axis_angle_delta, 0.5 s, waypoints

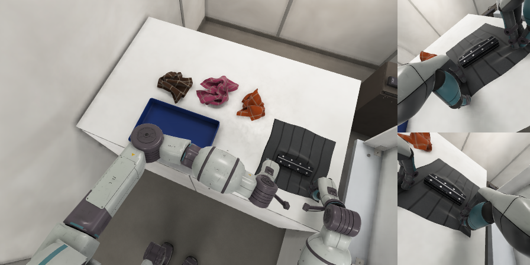R 700 -438 838, -1 0 -100, 100 4 -1, 0, tips 22 57 152, 32 64 155, 7 57 153. L 675 -232 826, -1 0 -100, -100 0 1, 42, tips 22 -27 153, 30 -89 154, 6 -89 154. Base. Camera 404 -83 1847, 30 20 -93, 45 -89 -4

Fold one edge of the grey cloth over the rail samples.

right position: 0.0 0.0 0.0; thumb: 0.4 3.1 -1.6; index: -0.4 -2.6 -1.3; middle: -0.1 -0.8 -0.5
left position: -0.1 0.0 -0.6; rotation: 0.07 0.98 -0.17 0.1; gripper: 4.2; thumb: 0.0 0.0 0.0; index: 0.0 0.0 0.0; middle: 0.0 0.0 0.0
base: 0.0 0.0 0.0
